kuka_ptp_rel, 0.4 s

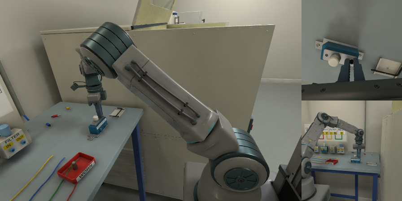R joints 0 46 -47 82 35 68 111, 573 -281 69, 0 0 -100, 29 -96 0, 8. Torso joints 501. Base. Camera 184 312 453, 20 -87 -44, -98 -20 -5

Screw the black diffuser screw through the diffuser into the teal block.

PTP_REL {A1 0.00, A2 0.01, A3 -0.02, A4 -0.01, A5 0.03, A6 0.03, A7 0.17}
GRIP(22.8)
